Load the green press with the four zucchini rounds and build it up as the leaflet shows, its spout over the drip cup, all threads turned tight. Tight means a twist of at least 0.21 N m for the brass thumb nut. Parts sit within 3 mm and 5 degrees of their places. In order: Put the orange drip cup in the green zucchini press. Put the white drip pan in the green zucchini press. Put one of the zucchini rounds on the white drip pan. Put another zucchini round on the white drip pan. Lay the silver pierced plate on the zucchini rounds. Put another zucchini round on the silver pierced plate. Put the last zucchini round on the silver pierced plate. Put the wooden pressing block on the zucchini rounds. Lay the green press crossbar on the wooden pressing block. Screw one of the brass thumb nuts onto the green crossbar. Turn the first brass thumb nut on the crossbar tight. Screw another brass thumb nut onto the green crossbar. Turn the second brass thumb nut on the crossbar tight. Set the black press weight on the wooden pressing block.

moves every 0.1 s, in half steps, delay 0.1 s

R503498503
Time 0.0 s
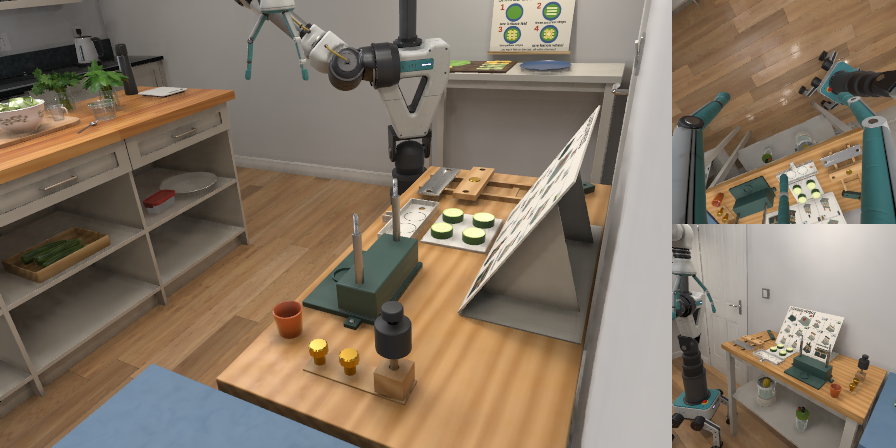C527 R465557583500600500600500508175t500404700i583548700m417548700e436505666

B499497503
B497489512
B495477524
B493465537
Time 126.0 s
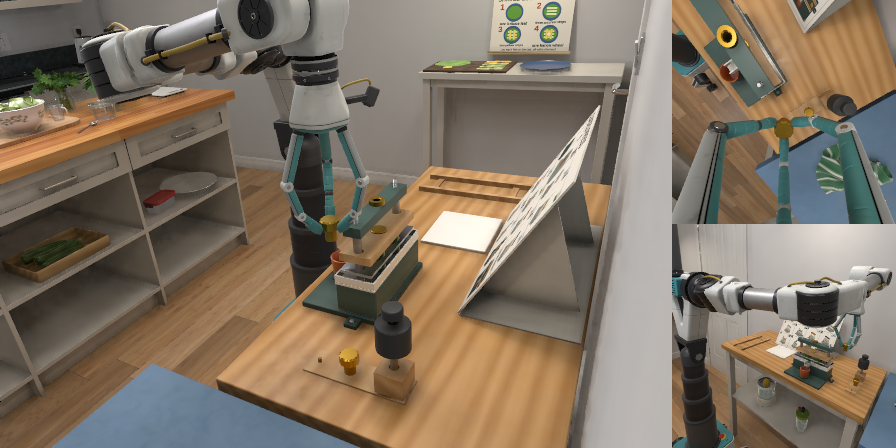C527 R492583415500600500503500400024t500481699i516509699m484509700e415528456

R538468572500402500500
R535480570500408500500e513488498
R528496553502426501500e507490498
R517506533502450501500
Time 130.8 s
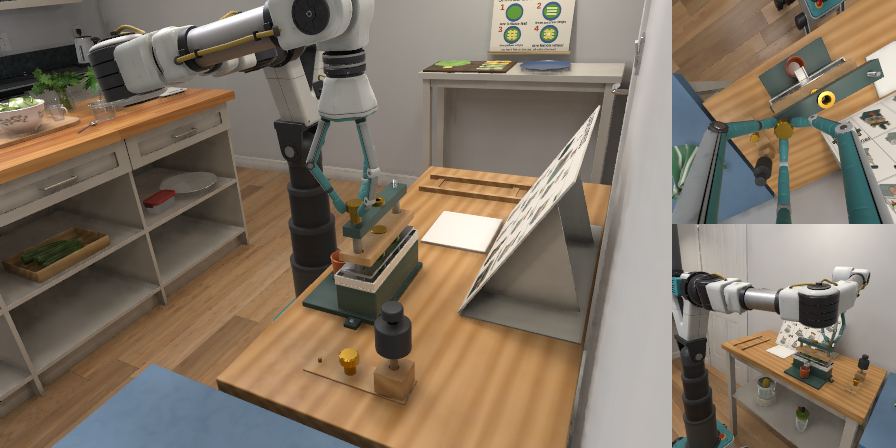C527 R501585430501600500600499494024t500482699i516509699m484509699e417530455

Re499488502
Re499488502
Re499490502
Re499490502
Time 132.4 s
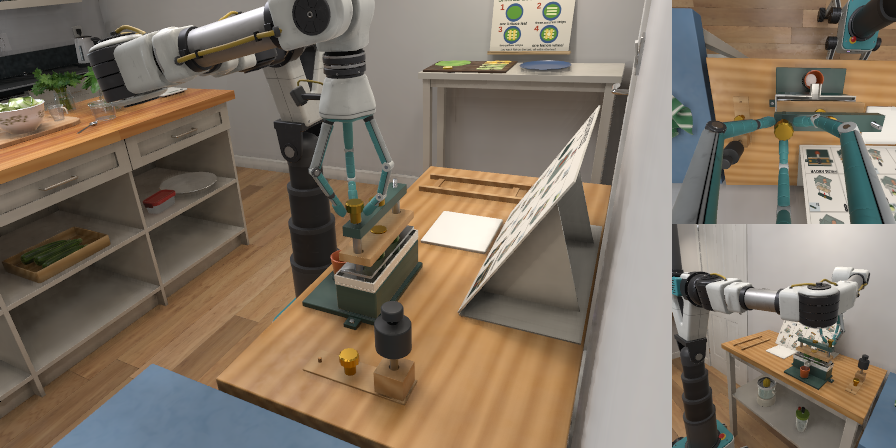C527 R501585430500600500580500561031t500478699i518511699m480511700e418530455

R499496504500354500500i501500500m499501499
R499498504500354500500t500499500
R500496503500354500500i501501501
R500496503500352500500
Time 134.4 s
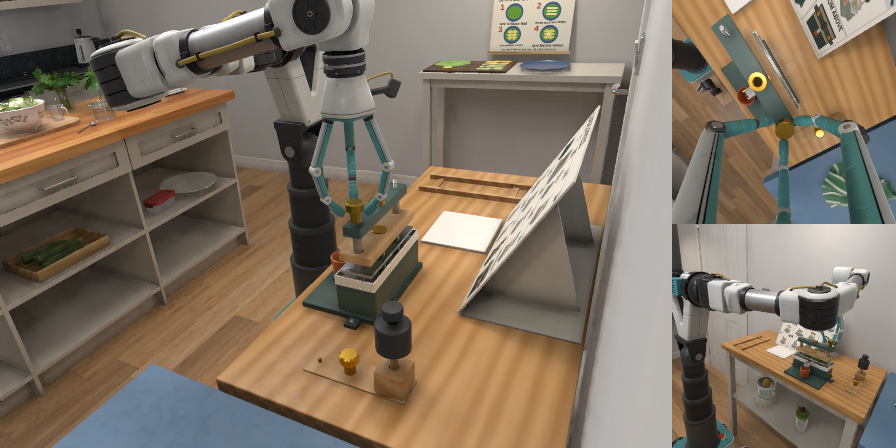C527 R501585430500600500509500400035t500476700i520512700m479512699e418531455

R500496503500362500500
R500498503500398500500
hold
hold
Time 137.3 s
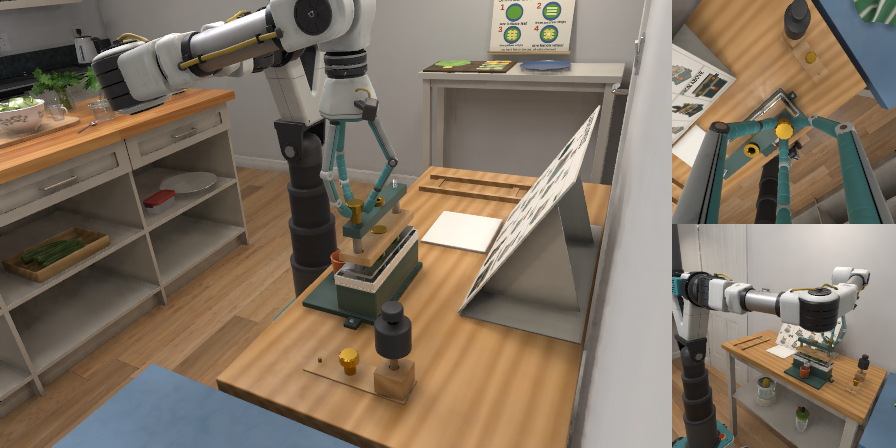C527 R501585429500600500404500528024t500482699i516509699m484509699e418533455

R498496506499646502500
R498496506500646500500i485494495
R498496506500646500500
R498496506500646500500
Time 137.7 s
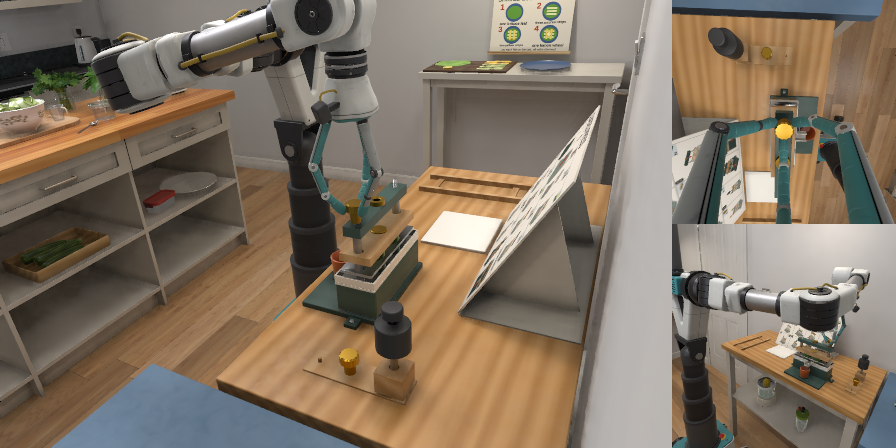C527 R501586429500600500455500590024t500482699i516509699m483509699e418532455

R498496506500646500500
R498496506500646500500
R498496506500644500500
R499496504500644500500
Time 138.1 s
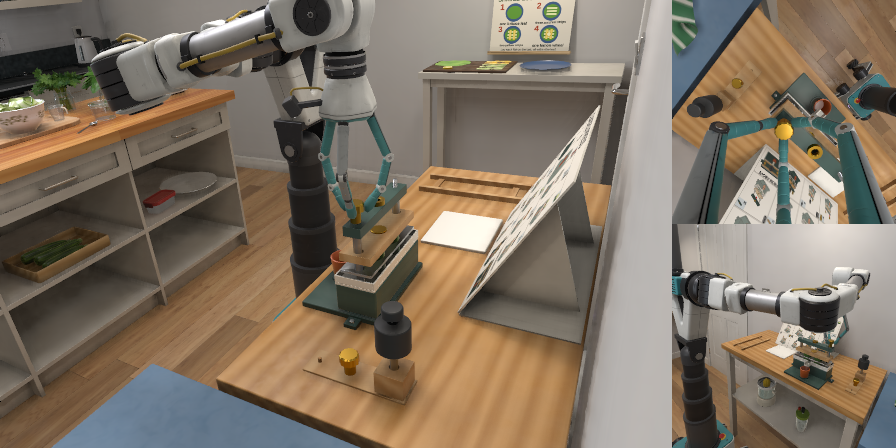C527 R501586429500600500535500594024t500482699i516509699m483509699e418533455

R499496504500644500500
R499496504500646500500
R499496504500646500500t500509497i488494496m513493495
R499496504500638500500t500508498i489495497m511494496
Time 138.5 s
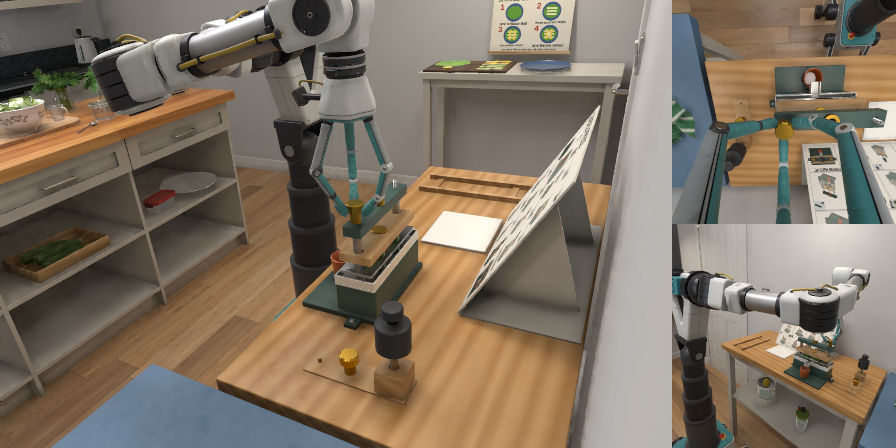C527 R501586429500600500592500538024t500483699i516510699m483509699e418533455

R499496504500600500500i490495497
R499496504500556500500
hold
hold
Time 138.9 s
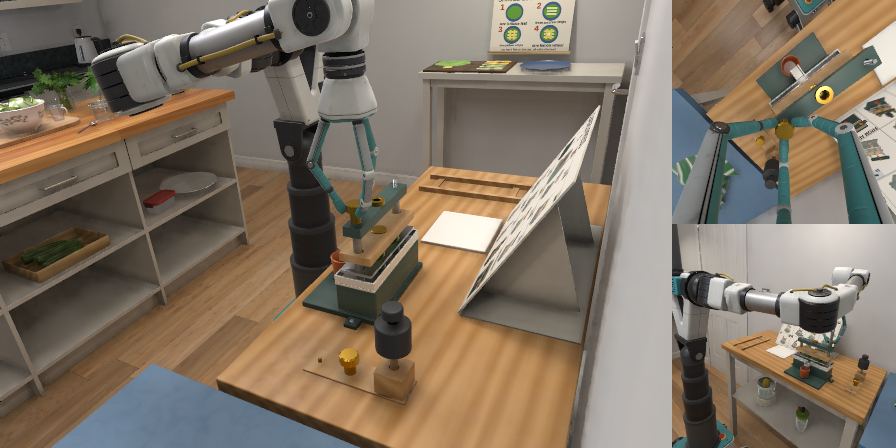C527 R501586430500600500599500486024t500483699i516510699m483510699e418533455

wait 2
Rt500504499i494497498m505496498
R499496504500490500500t500499500i500500501m501500500
R500496503500452500500i501500500m499500500
R500496503500408500500t500498500i501501500m499501500
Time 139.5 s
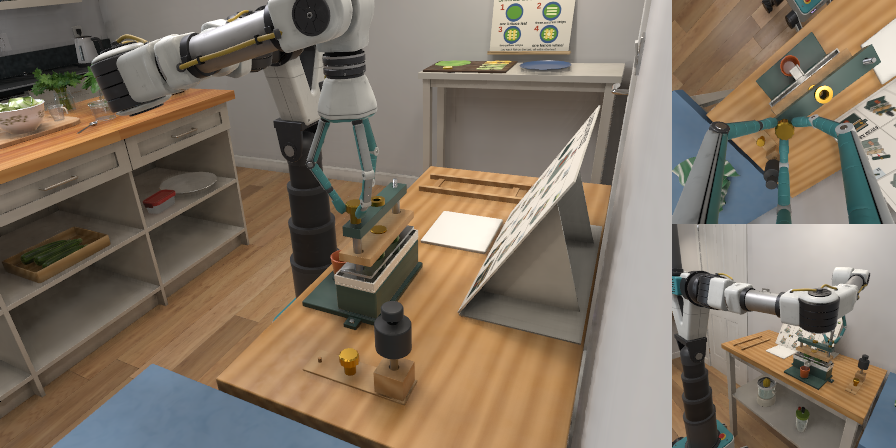C527 R501586430500600500599500487027t500482699i517511700m482510700e418533455

R500498503500374500500t500498500i502501500m499501500
R499498504500358500500t500498500i502501500m498502500
R499498504500354500500t500498500i502501500
R499496504500352500500t500498500m499501500
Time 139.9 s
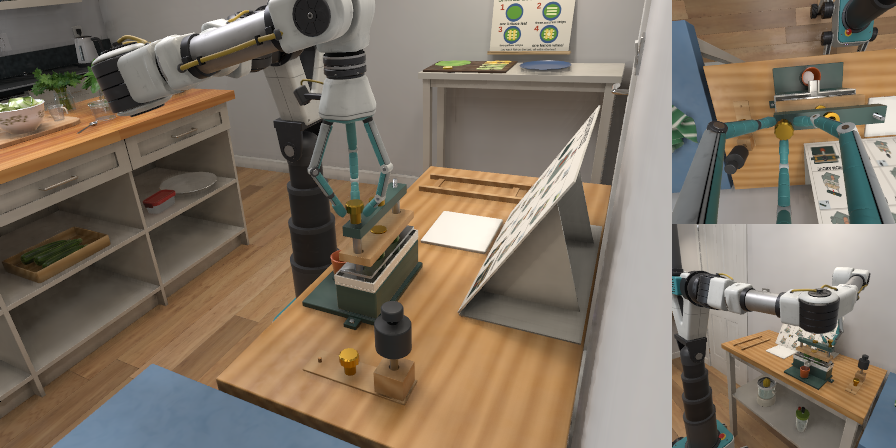C527 R501586430500600501585500552032t500479699i519512700m480512700e418533455

R500496503500354500500t500498500
R500496503500354500500
R500498503500354500500
R499496504498352499500
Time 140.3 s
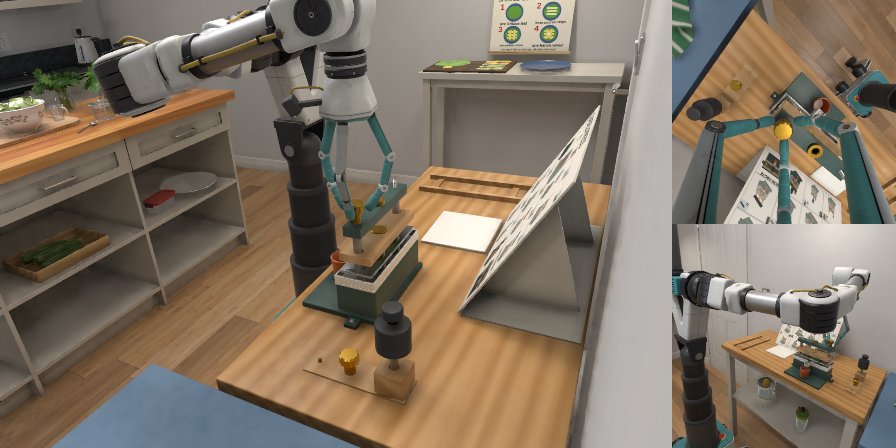C527 R501586430499600501519500598034t500477699i520512700m479512700e419534455

R499496504498352499500
R499496504500352500500
R500498503500354500500
R500498503500354500500
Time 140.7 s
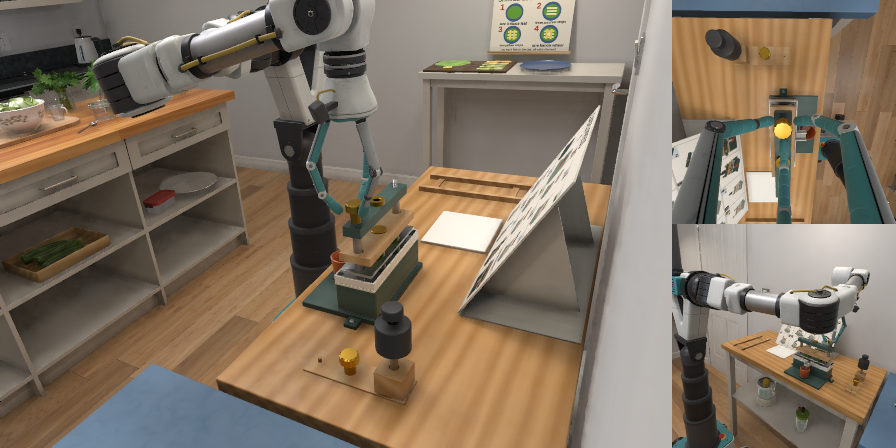C527 R501585430499600500440500580034t500477699i520512700m479512700e418534455

R500498503500354500500
R499496504500352500500e492494501
R499496504500352500500
R499496504500352500500
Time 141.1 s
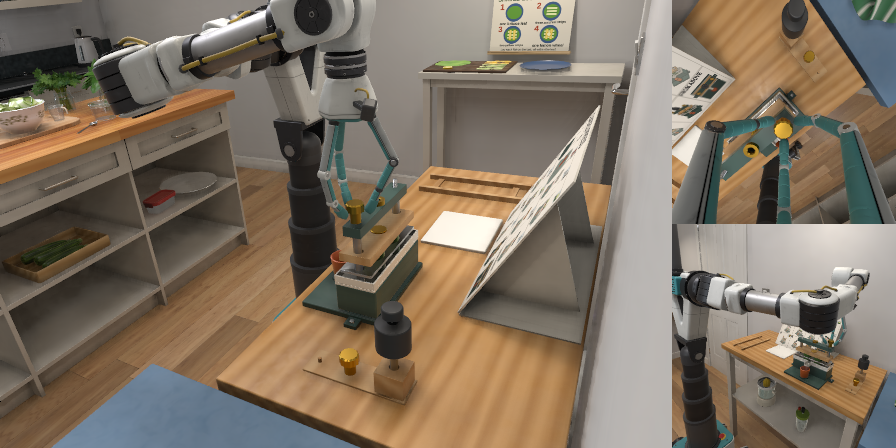C527 R501586430499600500400499510034t500477699i520512700m479512700e419534455

R499498504500354500500
R497498503500354500500
R500498503500354500500
R500496503500352500500
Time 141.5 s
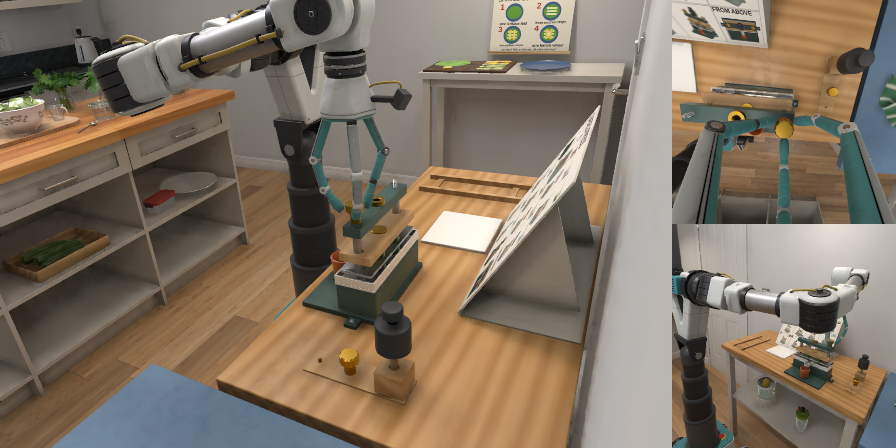C527 R501586430500600499419499441034t500477699i520512700m479512700e418533455

R500496503500352500500
R499496504500352500500
R499498504500354500500
R499498504500354500500
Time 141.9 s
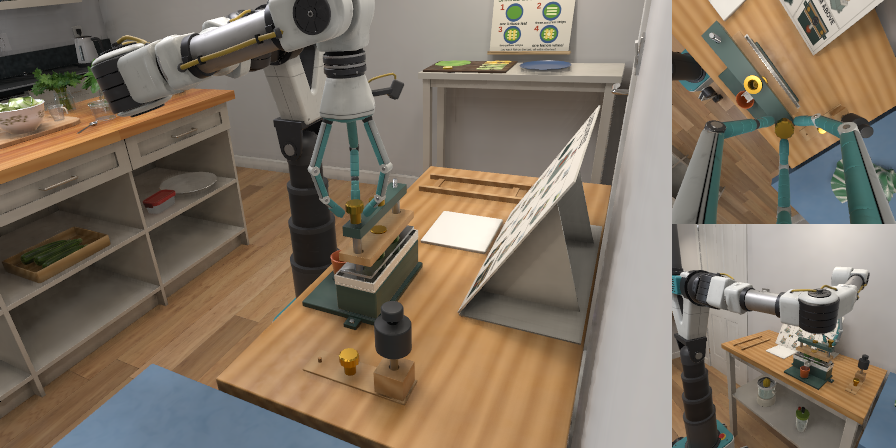C527 R501585429500600499489499401034t500477699i520512700m479512700e418533455

R500498503500354500500
R500496503500360500500
R500496503500398500500
hold
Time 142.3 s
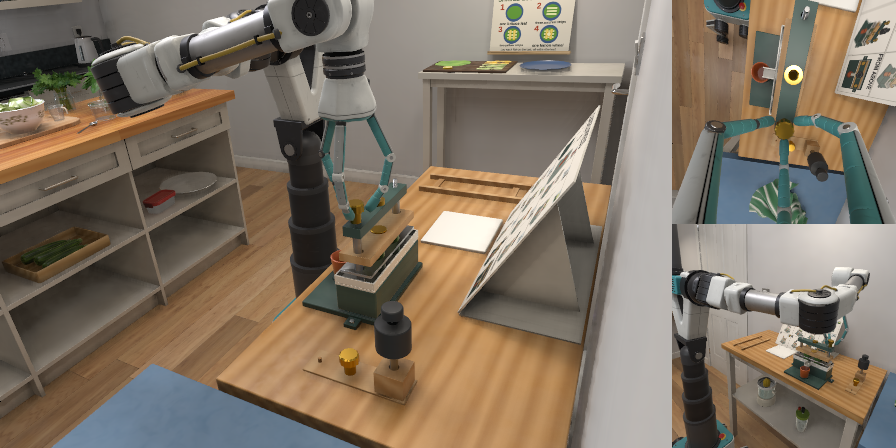C527 R501586430501600500572499430034t500477699i520512700m479512700e418534455

hold
hold
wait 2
Rt500505500i495496500m505497500
hold
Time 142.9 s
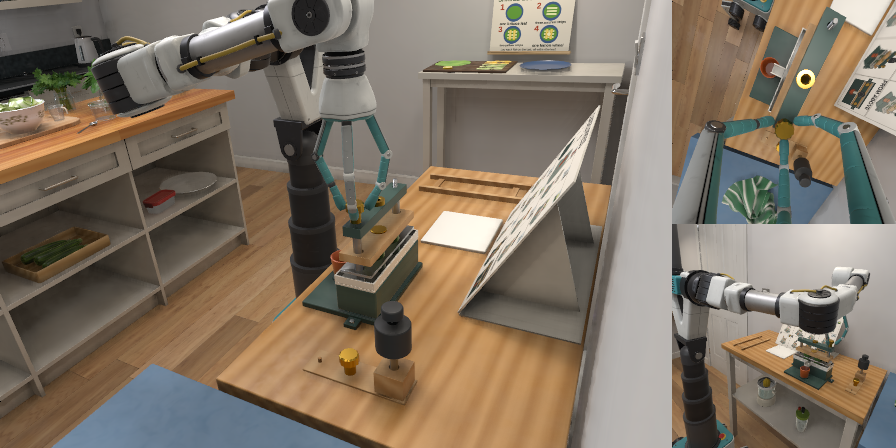C527 R501586430501600500582500442034t500477699i520512700m479512700e418534455

R499496504500502500500t500505500i495496500m505497500
R499496504500504500500t500501500i498498499m502499499
R499498504500510500500t500504498i493496497m507496497
R497498503500522500500t500508497i487493495m512493495
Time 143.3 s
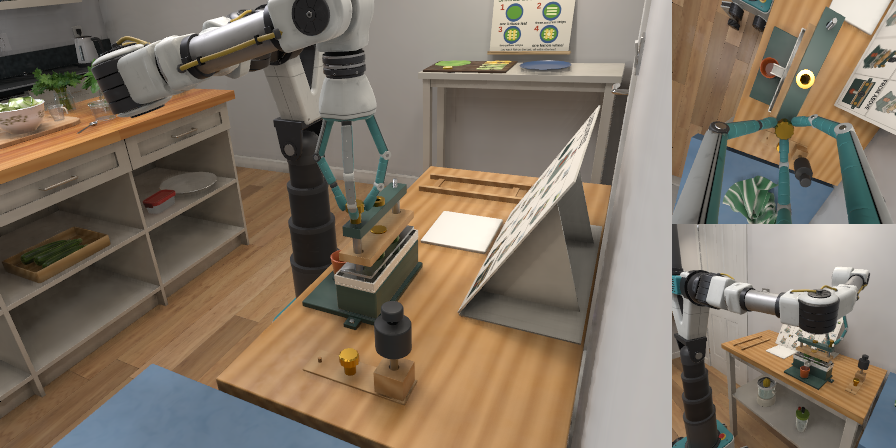C527 R501585430501600500581500441027t500481700i517510701m482510700e418534455

R497498503500558500500t500511496i484491494m515491494
R499496504500596500500t500510497
R499496504500628500500
R499496504500640500500m513490495
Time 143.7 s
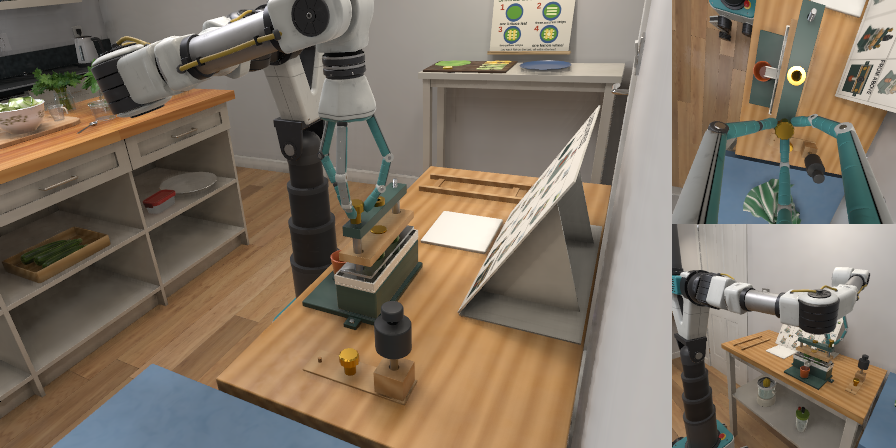C527 R501586430501600500563500422024t500482698i517509700m484510699e418534455

R499496504500644500500i484493494
R499496504500644500500
R499496504500646500500
R497496503500646500500
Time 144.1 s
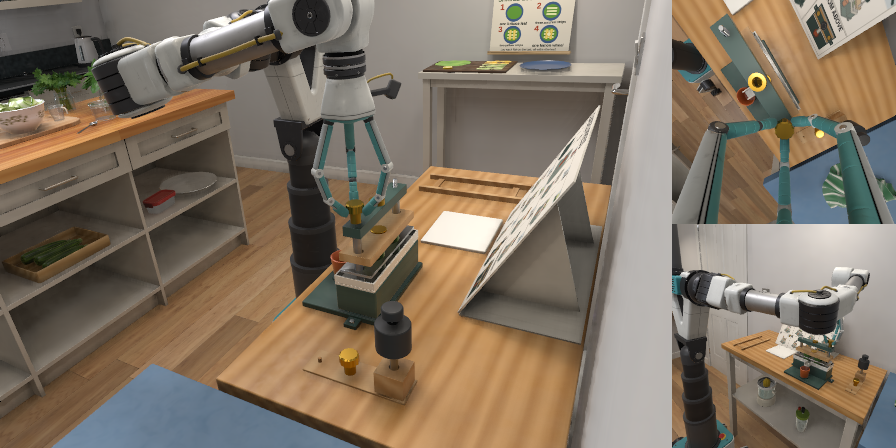C527 R501586430500600500489500401024t500482698i517509700m484510699e418534455

R497496503499646502500
R497496503499646502500
R499496504500646500500i483494495m512490496
R499496504500646500500
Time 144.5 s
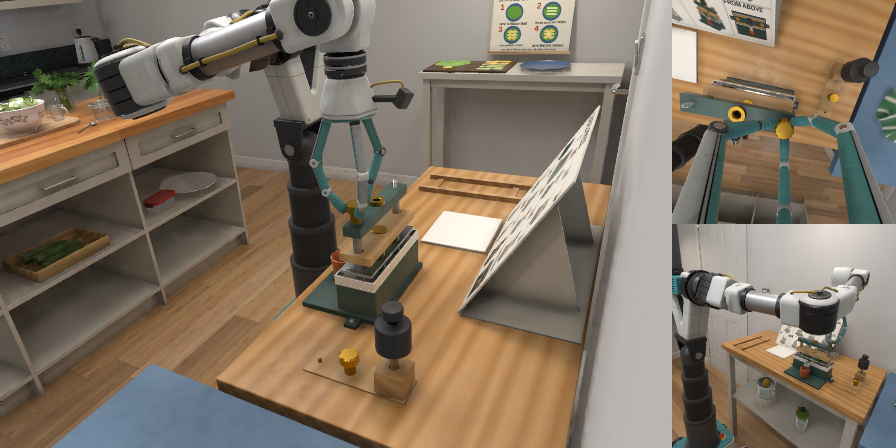C527 R501586430500600500420500441024t500482699i517508699m485510699e419534455

R497496503500644500500
R499496504500644500500
R499496504500644500500
R498496506499646502500
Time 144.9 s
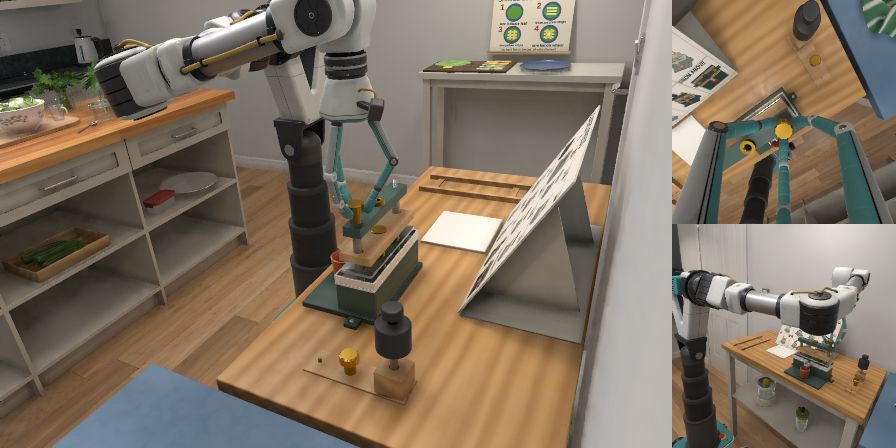C527 R501586429500600500402500518024t500481699i516508700m484509699e419535455

R499496504499646502500e496494499
R499496504499646502500
R499496504498646499500
R499498504498646499500
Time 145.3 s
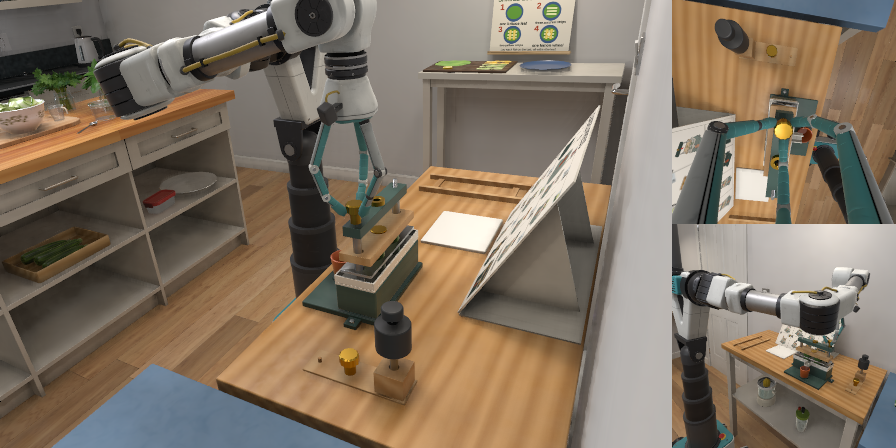C527 R501586429499600500446500584024t500481699i516509700m483508700e419534455

R499496504500646500500
R499496504500644500500t500508498i489497496m510495496
R499496504500644500500
R499496504500646500500
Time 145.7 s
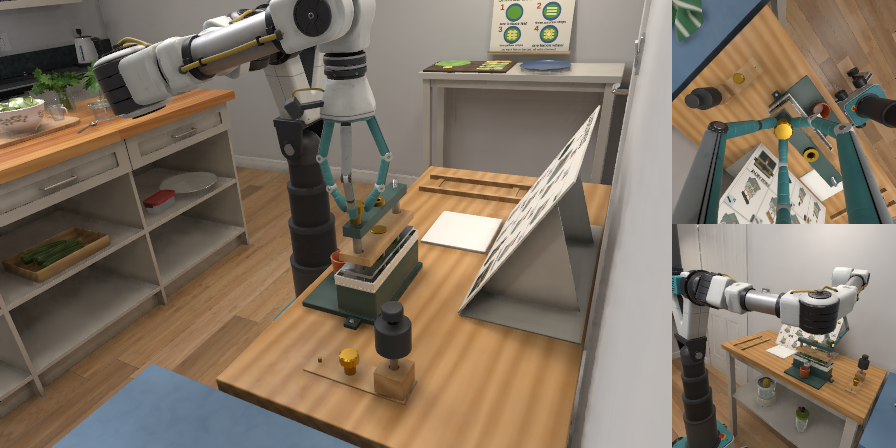C527 R501586430500600500515500599024t500481699i515509700m483508700e419534455

R499496504500646500500i489496497
R499496504500646500500
R499496504500644500500
R499496504500638500500i489494496m512493496
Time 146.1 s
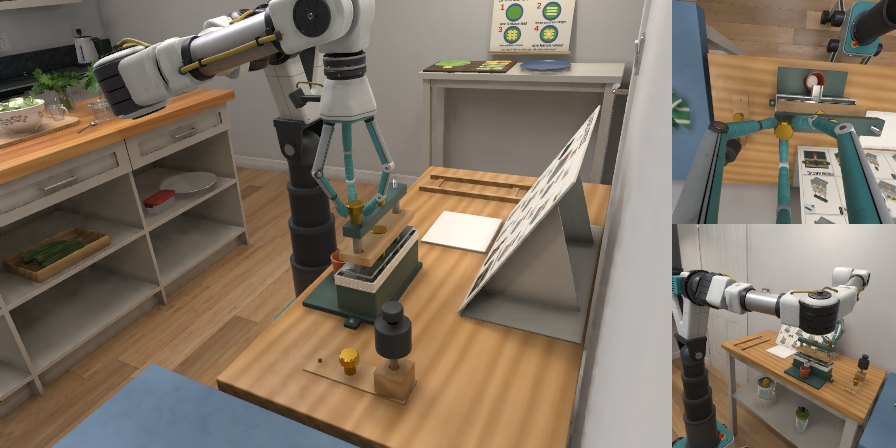C527 R501586430500600500588500548025t500482699i515510700m483510699e418534455

R499496504500600500500t500506498m511493496
R499496504500556500500
Ri489495496
hold
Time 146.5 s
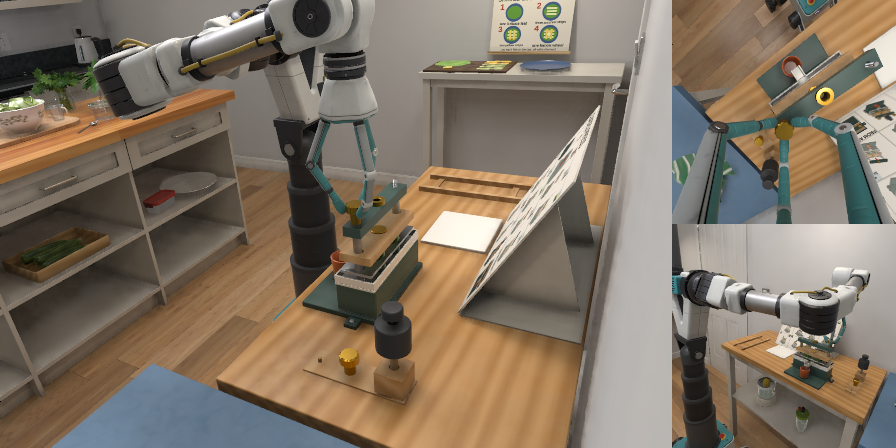C527 R501586430500600500599500487025t500482699i516510700m483510699e418534455

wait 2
Rt500503499i494497498m505496498
R499496504500490500500t500499500i500500501m500500501
R499496504500452500500i501500500m499500500
R500496503500408500500t500498500i501501500m499501500
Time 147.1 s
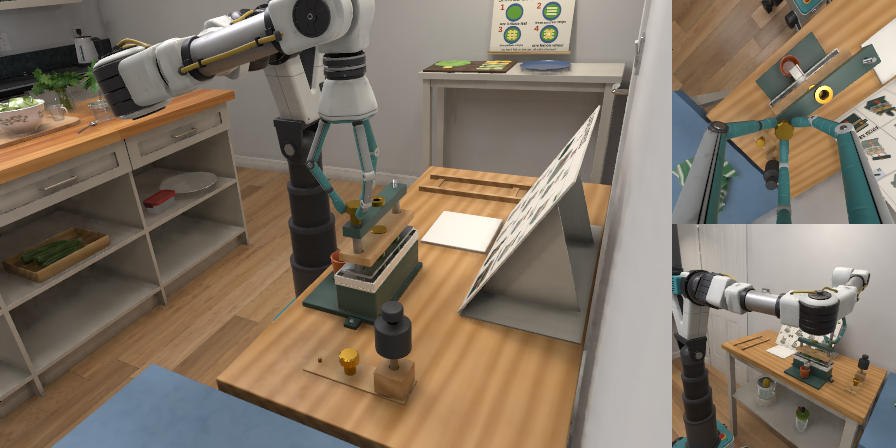C527 R501586430500600500599500486026t500482699i516510700m482510700e418534455

R500498503500374500500t500498500i502501499m499501499
R500498503500358500500t500498500m499502500
R500498503500354500500m499501500
R500498503500354500500t500499500i502501500
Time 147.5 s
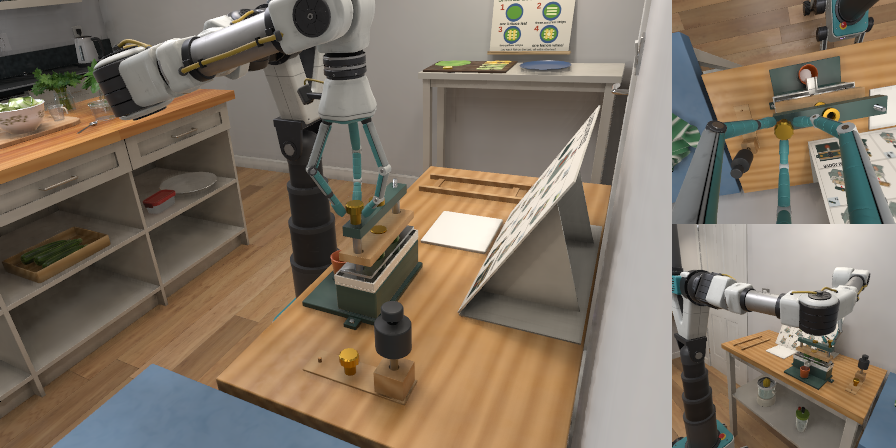C527 R501586430500600501594500534030t500479699i518511700m481511699e419535455

R500498503500354500500t500498501i502500500
R499496504498354499500e494494500
R499496504498352499500
R499496504500352500500
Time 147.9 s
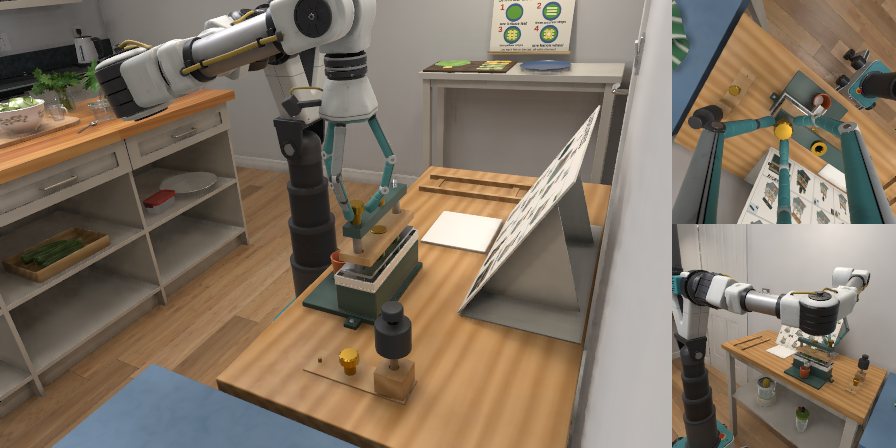C527 R501586430500600501529500596034t500477699i520512699m480512700e419535455

R499498504500354500500
R500498503500354500500
R500498503500354500500
R499496504500352500500
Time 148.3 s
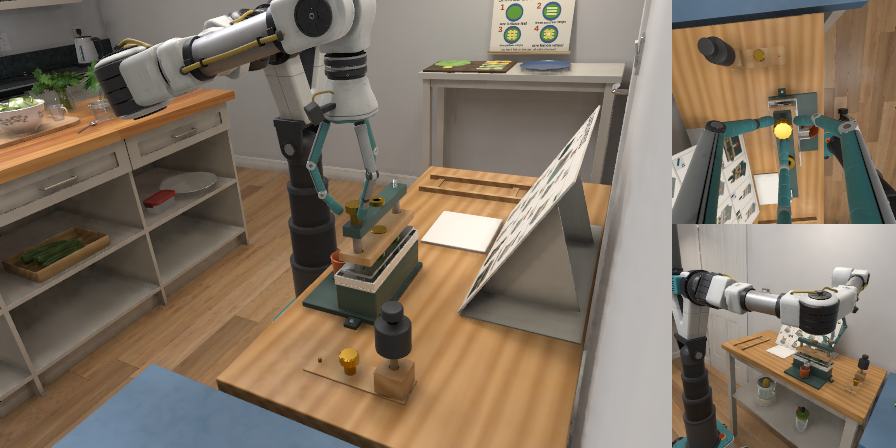C527 R501586430499600500449500586034t500477700i520512699m480512700e419535455

R499496504500352500500
R500496503500354500500
R500496503500354500500
R500498503500354500500
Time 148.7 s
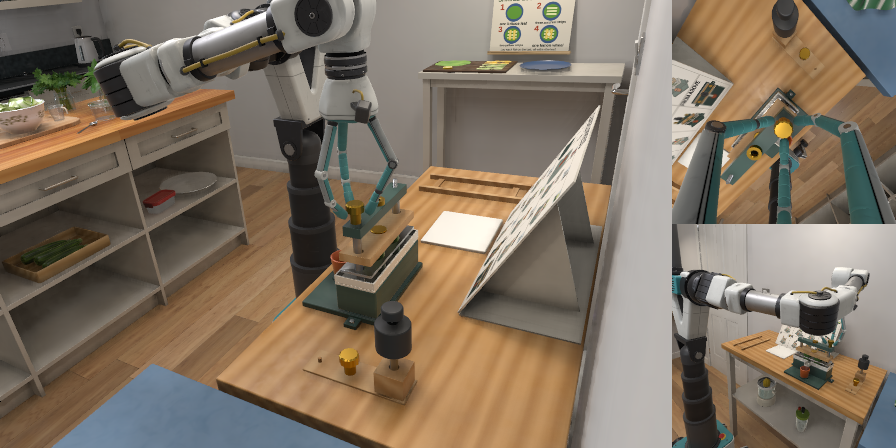C527 R501586430499600500402499520034t500477700i520512699m480512700e419535455

R499498504500352500500
R499498504500352500500
R497496503500354500500e492492501
R499496504500354500500
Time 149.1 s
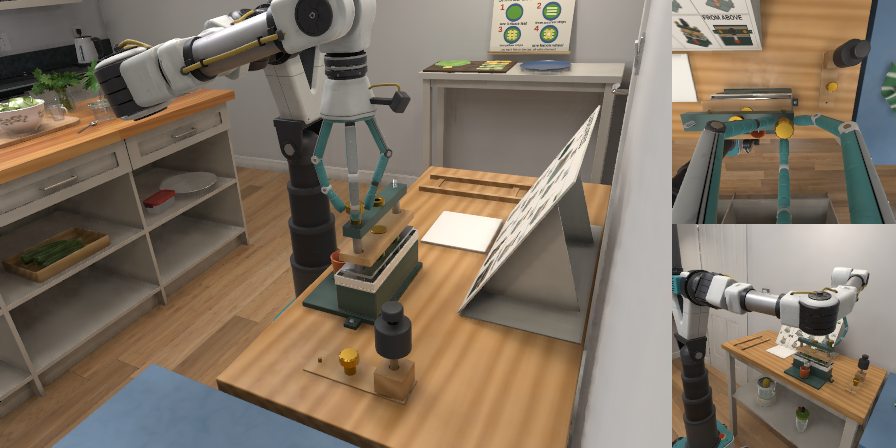C527 R501586430499600499419499441034t500477700i520512699m480512700e419535455

R500496503500354500500
R500498503500354500500
R499498502500354500500
R497496503500352500500
